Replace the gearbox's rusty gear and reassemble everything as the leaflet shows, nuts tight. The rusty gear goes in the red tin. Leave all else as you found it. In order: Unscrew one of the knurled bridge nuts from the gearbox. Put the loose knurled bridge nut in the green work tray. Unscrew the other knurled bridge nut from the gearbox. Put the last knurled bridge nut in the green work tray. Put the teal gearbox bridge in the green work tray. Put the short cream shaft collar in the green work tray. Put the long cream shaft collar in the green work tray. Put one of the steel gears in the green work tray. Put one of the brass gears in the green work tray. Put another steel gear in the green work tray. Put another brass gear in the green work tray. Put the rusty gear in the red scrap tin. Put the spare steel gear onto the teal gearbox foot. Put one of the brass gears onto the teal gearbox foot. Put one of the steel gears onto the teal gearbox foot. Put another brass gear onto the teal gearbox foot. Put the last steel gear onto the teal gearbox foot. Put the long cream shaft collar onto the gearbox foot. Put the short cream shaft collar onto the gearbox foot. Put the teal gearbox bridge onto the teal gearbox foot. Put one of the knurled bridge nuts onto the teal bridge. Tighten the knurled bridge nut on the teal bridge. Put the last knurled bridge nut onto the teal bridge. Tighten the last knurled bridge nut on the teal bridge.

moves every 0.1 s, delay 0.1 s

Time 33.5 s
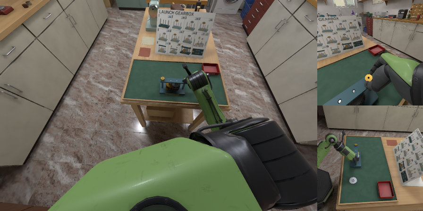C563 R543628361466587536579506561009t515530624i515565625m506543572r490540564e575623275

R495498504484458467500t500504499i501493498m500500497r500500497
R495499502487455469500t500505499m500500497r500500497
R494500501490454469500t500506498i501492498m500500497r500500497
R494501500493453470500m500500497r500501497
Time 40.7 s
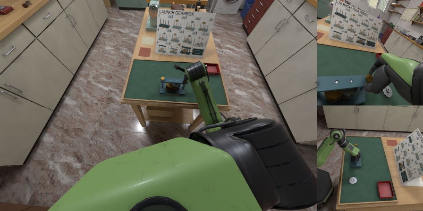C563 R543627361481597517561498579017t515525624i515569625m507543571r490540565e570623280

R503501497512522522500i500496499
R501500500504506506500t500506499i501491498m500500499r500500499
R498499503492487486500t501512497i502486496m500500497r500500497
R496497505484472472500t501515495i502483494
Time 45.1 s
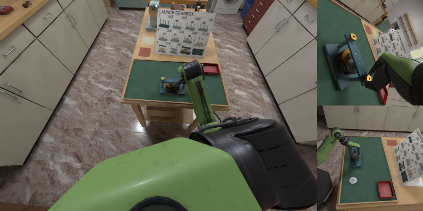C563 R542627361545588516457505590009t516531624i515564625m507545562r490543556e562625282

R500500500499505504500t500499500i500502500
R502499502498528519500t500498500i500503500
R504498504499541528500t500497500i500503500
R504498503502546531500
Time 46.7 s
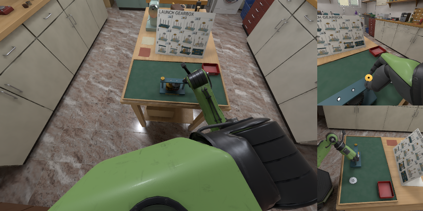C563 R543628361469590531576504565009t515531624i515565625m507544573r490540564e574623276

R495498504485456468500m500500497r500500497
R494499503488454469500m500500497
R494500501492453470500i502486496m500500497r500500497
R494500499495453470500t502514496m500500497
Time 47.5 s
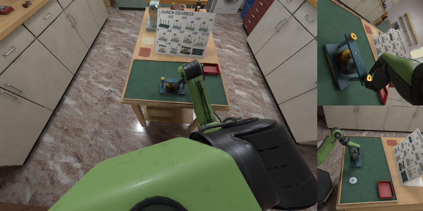C563 R542627361545588516457506590008t516531624i515564625m507544565r490541557e562625282

R500500500500505504500t499499500i500502500m500500502r500499502
R502499502498527519500t499498500i500503500
R503498503499541528500i500502500
R504497503501546531500i500502500
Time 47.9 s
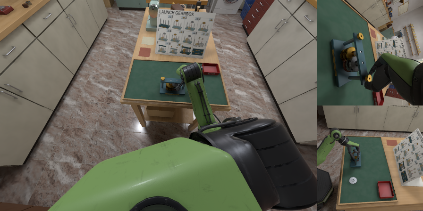C563 R542627361544588516458505591012t515529624i515567625m507544567r490540559e562625282

R505498502504547531500t500498500i500500501m500500501r500500501
R506499500507547530500t500497500i500501500m500500504r500500504
R506500498510546530500t500497500i500501500m499500505r500500505
R506500497513545531500m499500505r500500505
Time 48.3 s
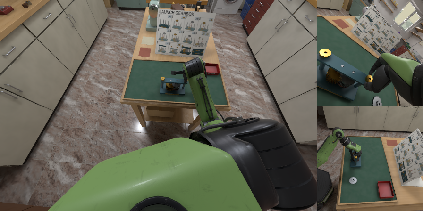C563 R542627361506600502524497597015t515526624i515568625m507544568r490540560e566623285

R505501496517542533500t500504500i500497500m499500504r500500504
R505502495520539534500
R504502495516529528500m500500501
R502501497508515515500t500503500i500496500
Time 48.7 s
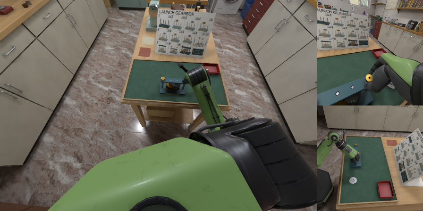C563 R543627361468589532577504564012t515528624i515567625m506544574r490540566e574623276

R499500501497497496500t500501500i500498500
R496498505487478478500t501508498i501492498m500500498r500501498
R495497506482466469500t502514496i502486496m500500497r500500497
R495498505482460467500m500500497r500500497
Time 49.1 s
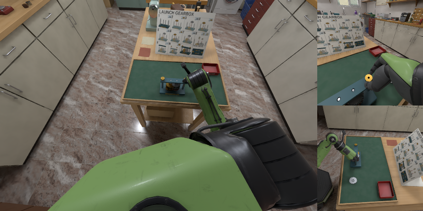C563 R543627361469590531576504565010t515530624i515566625m506544573r490540566e574623277

R495498503485456468500m500500497r500500497
R494499502489454469500t500513496i502486496m500500497r500500497
R494500501492453470500t500515495i502484495m500500497r500500497
R494501499494453469500i502485495m500500497r500500497
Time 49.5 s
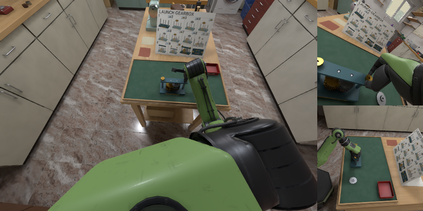C563 R543627361506600502524496597008t516531624i515564625m506544569r490540562e566623285

R495502498497453469500m500500497r500501497
R495502497500454469500m500500497r500501497
R496502497501464475500t500508498i501493498m500500499r500500499
R498501498500482487500t499500500i500501500m500500502r500499502
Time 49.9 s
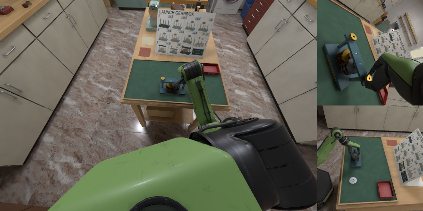C563 R542627361545588516457505590008t516531624i515564625m506544565r490541558e562625282

R500500500499505503500t499499500i500502500m500500502
R502499503499527519500t499498500i500502500
R503498504500541528500t500497500i500503500
R504498503502546531500i500502500
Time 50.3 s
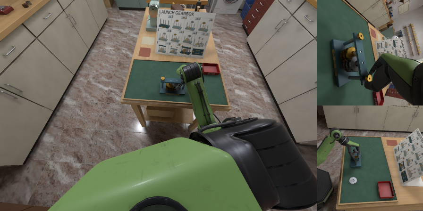C563 R542627361544588515458505591011t515529624i515566625m506544567r490540560e562625282

R505498501504547531500t500498500m500500501
R506499500507547530500t500498500i500501500m500499503r500500503
R506499498510546530500t500498500m500500505r500500505
R505500497513544531500t500498500m500500505r500500505
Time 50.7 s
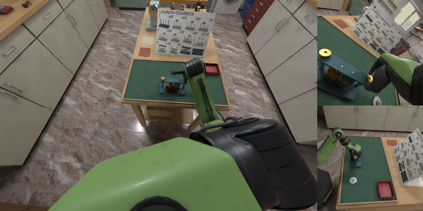C563 R542627361505600502525496597015t516526624i515569625m506543568r490540560e566623285

R504501496516542533500t500504500i500497500m500501504r500500504
R505503495519540535500
R504502495516529528500i500496500
R502501497508514514500t500502500i500496500
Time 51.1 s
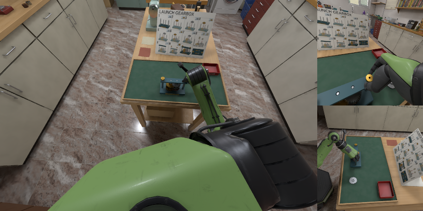C563 R543627361468589532577504564013t516528624i515568625m506544573r490540566e574623276

R500500500502504504500t500499500i500501500
Rt500505499i501495499m500500499r500500499
Rt501511497i502488497m500500497r500500497
Rt501515495i502484495
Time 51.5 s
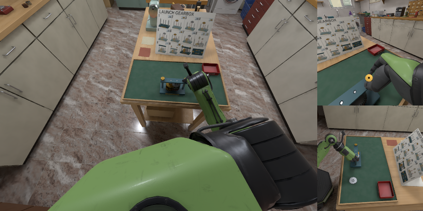C563 R543627360462582542583511554011t516530624i515566625m506544574r490540566e577623272

Rm500500497r500500497
R498499501496492492500t501515495i502485495m500500497r500500497
R497497503487478478500t501515496m500500497r500500497
R496496505482466469500m500500497r500500497
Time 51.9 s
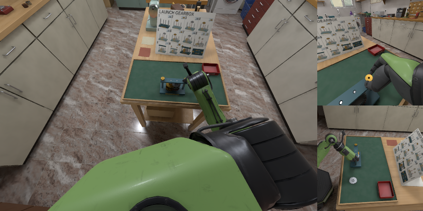C563 R543627361464585539581508558008t516531623i515564625m507544570r490540562e576623273

R494497505482460467500m500500497r500500497
R495498503486456468500
R495499502489454469500m500500497r500501498
R494500501491453469500
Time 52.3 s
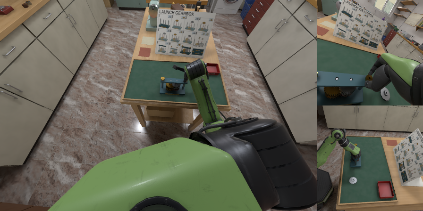C563 R543627361496600506540496592008t515532624i515564625m507544566r490540558e567622284

R494501499494453470500
R495501498497453470500m500501499r500501499
R495502497500454469500
R496502497501464475500t500508498i501493498
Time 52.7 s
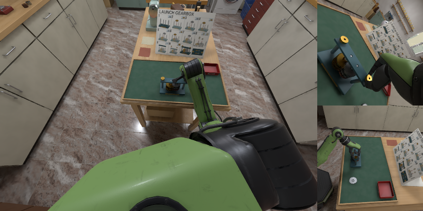C563 R542627361537593509472502596008t516531624i516564625m507544564r490541557e562624284

R497501498501482487500t499500500i500501500m500499501r500499501
R500500500500505504500t499499500i500502500
R502499502499527519500t499498500i500503500
R504498504499541528500t500498499i500503500
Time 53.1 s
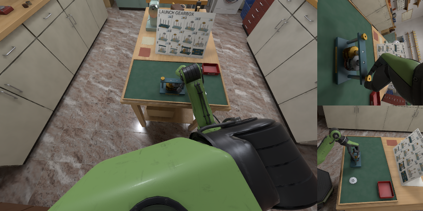C563 R542627361549584522448508585011t516529624i515566625m507544564r490541557e562625280

R504498503501546531500t500498500i500502500
R505498501504547531500i500499500
R506499500507547530500t500497500i500499500m500500503r500500502
R506500499510546530500i500501500m500500506r500499505
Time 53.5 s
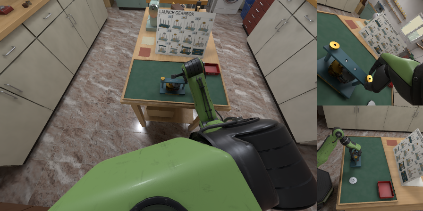C563 R542627361516599502507497600014t515527624i515568625m507544564r490541558e564623285

R506500497513545531500m500500506r500499506
R504501496516542532500t500504501i500498501m499500507r500500506
R504502495519539534500t500504501i500498501
R504502495517529528500t500504500i500497500
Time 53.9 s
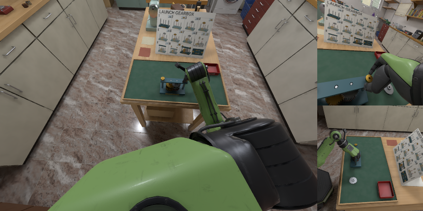C563 R543627361477595521567500574016t515525624i515568625m506544571r490540564e571623280

R502501497509515515500t500503499i500497499m500500501
R499499501498497496500t500508498i500492498m500500499r500500499
R496498505487479478500t501513496i502487496m500500497r500500497
R495497506482466468500t501516495i502483495
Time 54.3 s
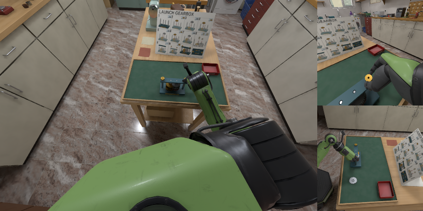C563 R543627361464584540582508557010t515530624i515566625m506543574r490540566e576623274

R495497505482459467500m500500497r500500497
R495498504485456468500m500500497r500500497
R494499502488455469500m500500497r500500497
R494500501492453470500m500500497r500500497
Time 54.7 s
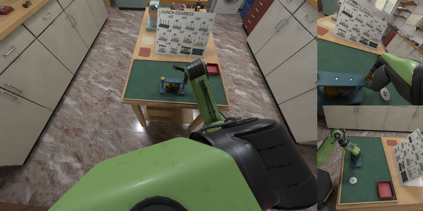C563 R543627361496600506540496592008t515531624i515564625m506544570r490540562e567622284

R494501499494453470500m500500497r500501497
R495502498497453469500
R495503497500453469500m500500497r500501498
R496502497501464475500t501508498i501493498m500500499r500500499
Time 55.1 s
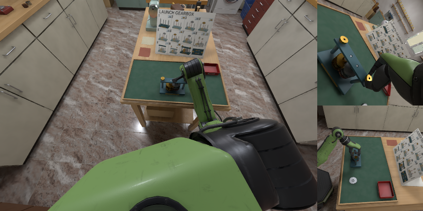C563 R542627361537593509472502596008t515531624i515564625m506544566r490541558e562624284

R497501498501482487500t499500500i500501500m500500501r500499501
R500500500499505504500t499499500i500502500
R502499502498527519500t499498500i500503500
R503498504499541528500t500497500i500503500m500500501
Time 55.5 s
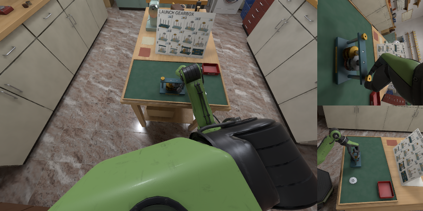C563 R542627361550584522448508585011t515529624i515566625m506544566r490541558e562625281

R504498503502546531500
R505498501505547531500t500498500i500501500m500500501r500500501
R506498500507547530500t500498500m500499503r500500504
R506499498510546530500t500498500i500501500m500500505r500500505
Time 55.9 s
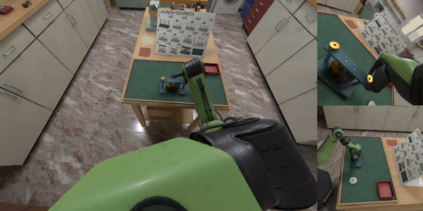C563 R542627361516599502508497600015t515526624i515569625m506544567r490541558e564623285

R506501497513545531500t500498500m500500505r500500505
R505502496516542532500t500505500i500496500m500501505r500500504
R504502495519539534500t500505500i500496500
R503501495516529528500i500496500
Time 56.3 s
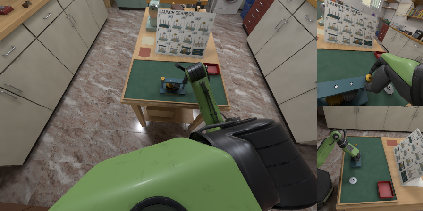C563 R543627361477595521567500574015t515526624i515569625m506543573r490540565e571623279

R502501498509514515500t500499500i500499500
R499500502498497496500t500504499i500495499m500500499r500500499
R497498504487479478500t501510497i502489497m500500497r500500497
R495497505482466468500t501516495i502484495
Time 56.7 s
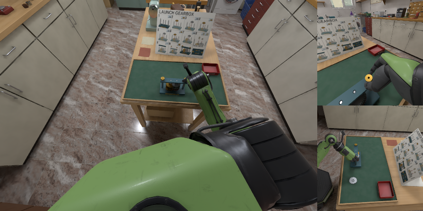C563 R543627361464584539581508557011t515529624i515566625m506544574r490540566e576623274

R495497505482459467500m500500497r500500497
R495498503485457468500i502485495m500500497r500500497
R495499502488455469500m500500497
R495500501492453470500m500500497r500500497
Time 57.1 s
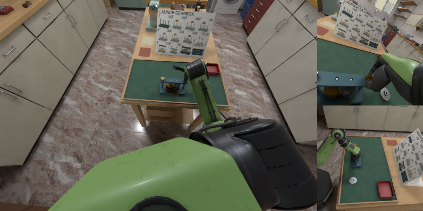C563 R543627361496600506540497592008t516531623i515564625m507544570r490540561e567622284

R494501499495453470500m500500497
R495501498497453469500t500515496i502486496m500500497r500501497
R495502497499453468500
R496502497501464475500t500507498i501493498r500500499
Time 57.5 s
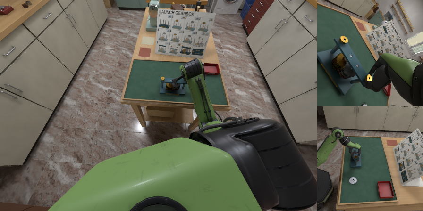C563 R542627361537593509472502596008t516531624i515564624m507544566r490541558e563624284

R497501498501482488500t499500500i500501500m500500502r500499502
R500500500500505504500t499499500i500502500m500500502r500499502
R502499503498527519500t499498500i500503500
R503498504499541528500
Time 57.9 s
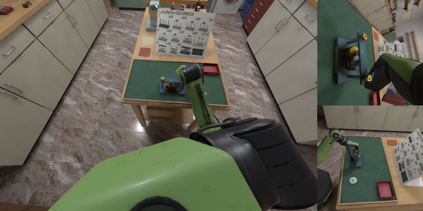C563 R542627361550584522448508585011t516529624i515566625m507544567r490540559e562625280

R504498503501546531500
R505498501504547530500i500499500
R506499499507547530500t500498500i500501500m500500502r500500502
R506500498511546531500t500497500r500500504
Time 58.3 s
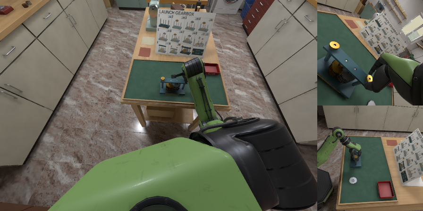C563 R542627361516599501507498600013t515528624i515567625m507544567r490540559e564623285

R506500497513545531500t500497500i500502500m500500502r500500505
R505501496516542532500t500504501i500497501m499500506r500500505
R504502495519539534500t500504500i500497500
R503502495517529528500t500504500i500496500
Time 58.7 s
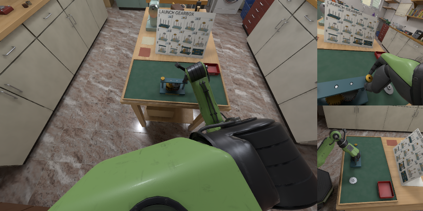C563 R543627361477595521567500574015t515526624i515568625m506544571r490540564e571623280

R502501498509515515500t500502499m500500501
R501500500t500507498i501492498m500500498r500500499
Rt501513496i502487496m500500497r500500497
Rt502516495i502485495m500500497
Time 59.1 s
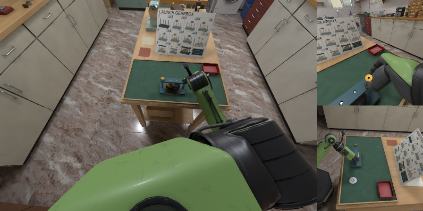C563 R543627361462582543583511554010t515530624i515565625m506543574r490540566e577622272

Rm500500497r500500497
Rm500500497r500500497
R498499501495492492500m500500497r500500497
R496497504487478478500m500500497r500500497
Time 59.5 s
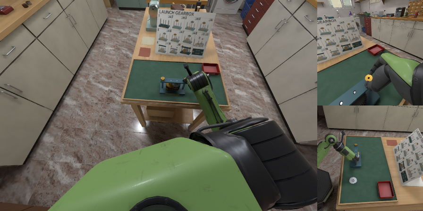C563 R543627361462582543583510554008t515531624i515564625m506544570r490540562e577622272

R495496505482466469500m500500497r500501497
R494497505482460467500
R495498504485457468500m500500497r500501498
R494499502489454469500
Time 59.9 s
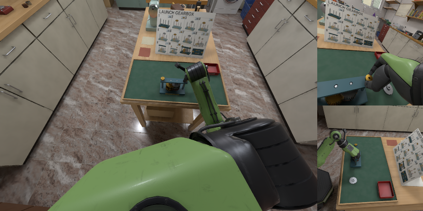C563 R543627361486598512555498584008t515531623i515564625m506544566r490541558e569622282

R494500501492453470500
R494501499494453470500m500501499r499501499
R495501498497453469500
R495502497500453468500
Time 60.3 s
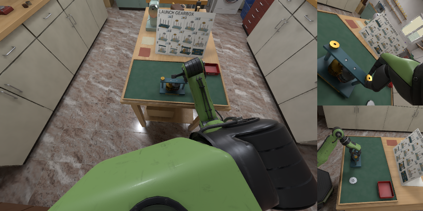C563 R542627361527596504489499599008t516531624i515564625m506544564r490542557e563623285

R496502497501464475500t500508498i501493498
R497501498501482488500t499500500i500501500m500499500r501499500
R499500501499505504500t499499500i500502500
R501499503498527519500t499498500i500503500
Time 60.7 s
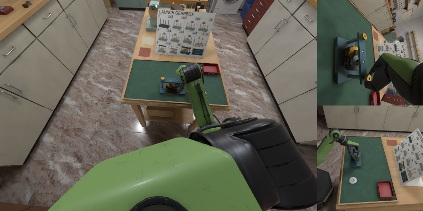C563 R542627361551582525444510582010t517530624i515565625m506544563r490542556e562626280

R504498503499541528500
R505498502502546531500t500499499i500501500
R505498501505547531500
R506499500507547530500t500497500i500501500m500500504r500499504
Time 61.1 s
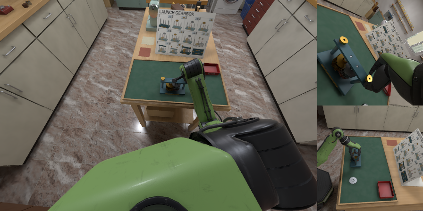C563 R542627361527596504490499599013t515528624i515567625m506544563r490542556e563623285

R506500499510546530500t500497501i500501501m500500506r500499505
R505500497513545531500t500497501i500502501m500499507r500500507
R504501496516542533500t500503501i500497501m500500508r500500507
R505502495519539534500t500505500i500495500
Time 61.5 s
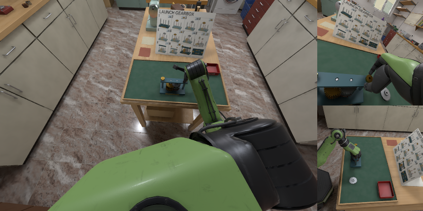C563 R543627361485598513555498583016t515525624i515569625m506543569r490541561e569622282

R504502495516529528500t500505500i500494500m500501503
R502501497508514515500t500504499i501494499r499500500
R499499501498496496500t500509498i501489497m500500497r500500497
R497498505487479478500t501515495i502483494
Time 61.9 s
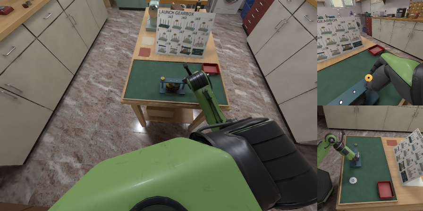C563 R543627361462582542583510555010t516529624i515566626m506543574r490541566e576623273

R495497506482466469500t501515495m500500497r500500497
R494497505482460467500t501517495i503483495m500500497r500500497
R495498503485456468500t502515496m500500497r500500497
R494499502489454469500m500500497r500500497
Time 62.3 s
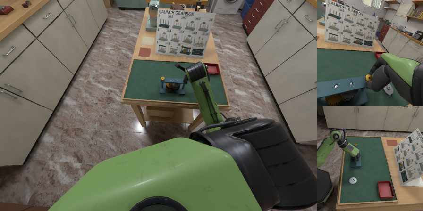C563 R543627361486598512555498584008t515531624i515564625m506544570r490541562e569622282

R494500501492453470500m500500497r500500497
R494501499494453470500t501514496i502485495m500500497
R495502498497453469500t501511497i501488496m500500497r500501498
R495502496500454469500t501509497i501490497m500500497r500501498
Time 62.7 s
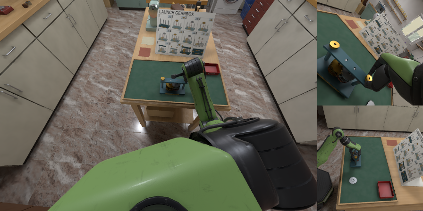C563 R542627361527596504489499599008t515531624i515564626m507544567r490541558e563623285

R496502496501464475500t500505499i501495499m500500499r500500499
R498502498500482487500t500501500i501500500m500500502r500499501
R500500501499504503500t500499500i500501500m500500502
R502499502499524517500t500498500i500502500
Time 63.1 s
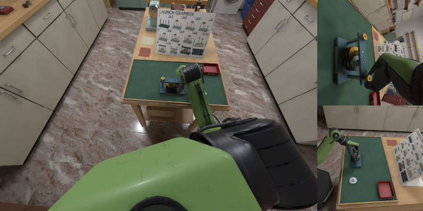C563 R542627361551582525444510582010t515530624i515565626m507544565r490541557e562626280

R503498503499535524500t500497500i500503500
R504498503501539526500t500496500i500504500m500500502r500500502
R504498502503540526500r500500505
R505498500505541526500m500500506r500500506
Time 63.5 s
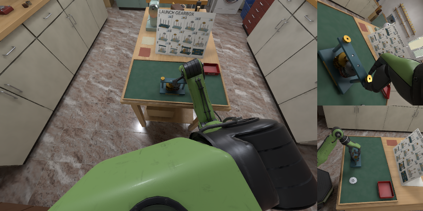C563 R542627361531595505483500599015t515526624i515568626m507544567r490540559e563624285

R505499499507540526500t500502500i500498500m499500507r500500506
R505500498509540526500t500507499i500493499m499500504r500500502
R504500498508531521500t500503500i500496500m500500502r500500501
R502500499504515510500t500503499i500496499
